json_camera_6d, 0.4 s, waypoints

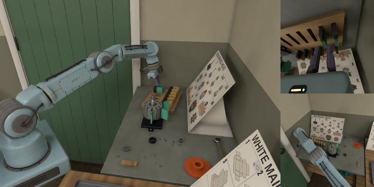R 106 -66 1226, 27 89 37, 36 -45 82, 18. Camera 606, -1 -88 -47
{"arm": {"position": [0.106, -0.066, 1.226], "rotation": [-0.892, 0.090, 0.442, 0.361, -0.446, 0.819], "gripper": 0.018}}

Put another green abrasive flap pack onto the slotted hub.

{"arm": {"position": [0.105, -0.041, 1.235], "rotation": [-0.894, 0.091, 0.440, 0.358, -0.446, 0.820], "gripper": 0.018}}
